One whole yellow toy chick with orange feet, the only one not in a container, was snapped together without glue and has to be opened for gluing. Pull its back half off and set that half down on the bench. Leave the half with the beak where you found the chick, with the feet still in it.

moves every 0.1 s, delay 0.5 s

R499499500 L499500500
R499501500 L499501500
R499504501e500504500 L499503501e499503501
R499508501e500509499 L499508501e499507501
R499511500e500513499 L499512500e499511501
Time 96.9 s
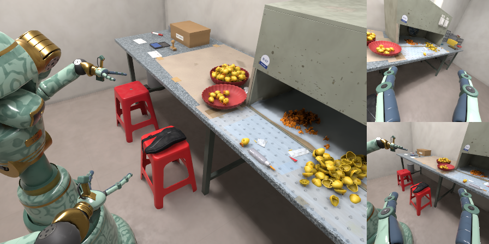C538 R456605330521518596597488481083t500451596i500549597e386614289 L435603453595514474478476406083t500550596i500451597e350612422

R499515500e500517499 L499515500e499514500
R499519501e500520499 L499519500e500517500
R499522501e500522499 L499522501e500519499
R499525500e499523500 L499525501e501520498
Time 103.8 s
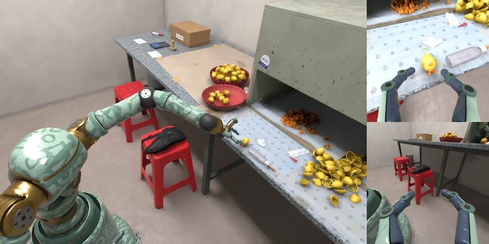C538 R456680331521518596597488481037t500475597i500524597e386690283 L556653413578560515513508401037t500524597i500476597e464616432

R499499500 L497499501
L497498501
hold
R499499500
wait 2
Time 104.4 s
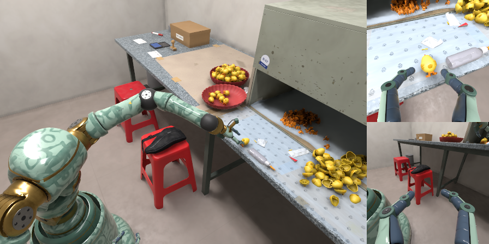C538 R456680331521518596597488481037t500475597i500524597e386690283 L557653413579560515513508401037t500524597i500476597e465616431

L503504500500501500500
L507509500500503500500
L509510501
L508507502500501499500
L506505501
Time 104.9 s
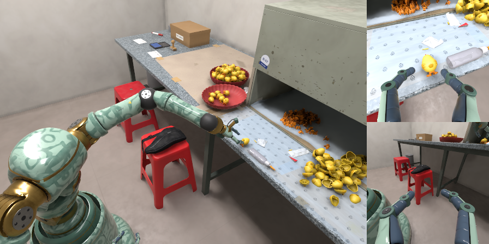C538 R456679331521518596597488481037t500475597i500524597e386690283 L556653413579560515513508401037t500524597i500476597e465616432

L503503501
hold
L499500500
hold
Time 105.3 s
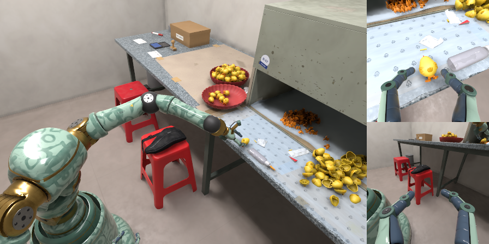C538 R456680331521518596597488481037t500475597i500524597e386690283 L560657413579560513511507401037t500524597i500476597e466619429

hold
Lt500495500i500505500
hold
Lt500495500i500505500
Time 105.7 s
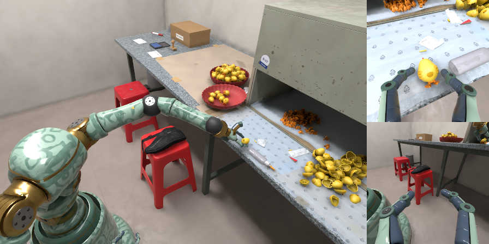C538 R456679331521518596597488481037t500475597i500524597e386690283 L562658413579559513510507401037t500524597i500476597e468621428

Lt500497499i500505499
Lt500492498i500511497
Lt500488496i500517494
Lt500490497i500515495
Lt500490497i500515495
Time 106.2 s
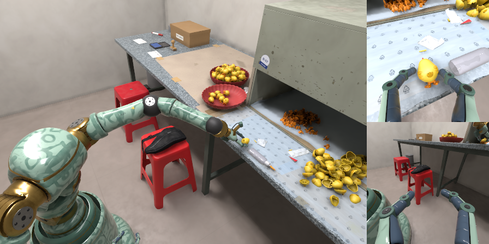C538 R456680331521518596597488481037t500475597i500524597e386690283 L562658413579559513510508401031t500521597i500479597e468621427

hold
hold
L498492500500501500500
L497483500500504500500
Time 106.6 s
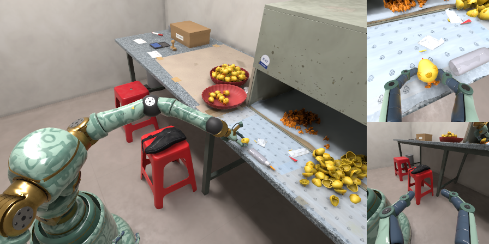C538 R456680331521518596597488481037t500475597i500524597e386690283 L562658413579559513510508401025t500518596i500482596e468621427

L493471499500509499500
L488463497499513498500
L478472493499516497500
L470486490499518497500
L466494489499518498500
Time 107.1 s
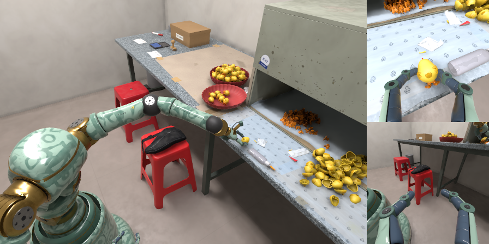C538 R456680331521518596597488481037t500475597i500524597e386690283 L562656413580560512509508401025t500518596i500482596e468621428

L465496488499518497500
L465497488499518497500
L465497488498518498500
L466497488499518498500
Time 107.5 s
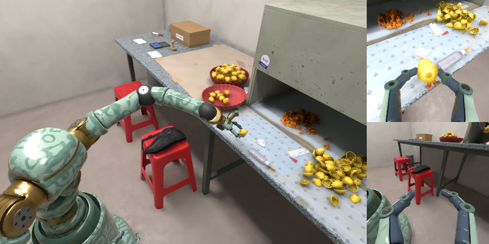C538 R456680331521518596597488481037t500475597i500524597e386690283 L555644411582557494488507401025t500518596i500482596e462615436

R500498501500499500500 L466496488499518497500
R504492507502495502500 L466496487499518497500
R508485515503491504500 L466496487499518498500
R512479520504488507500 L466496488499518498500
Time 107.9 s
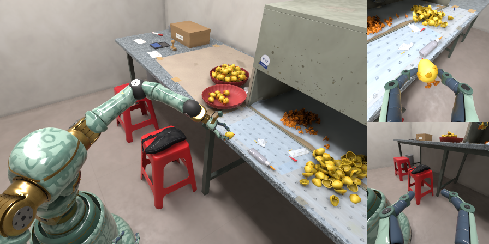C538 R456680331521518596597488481037t500475597i500524597e386690283 L538642405578553468458506409025t500518596i500482596e450617453

R515476523505485508500 L465497488499518498500
R515475525506484508500 L465497487499518497500
R515474525506485508500 L466496487499518497500
R515474525506485508500 L466495488499518498500
